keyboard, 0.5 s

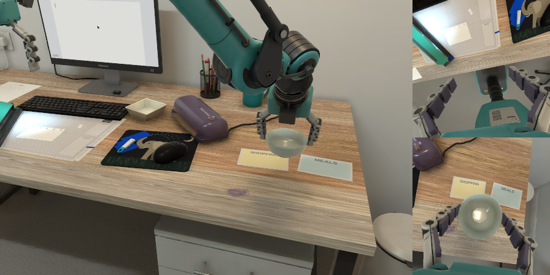R 186 389 703, 14 88 46, 96 0 -29, 96. L -472 257 814, 0 100 0, 96 0 -28, 116. Camera 520, 0 49 87, 100 1 0

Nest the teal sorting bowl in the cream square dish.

R> a80 r15 w82 x9
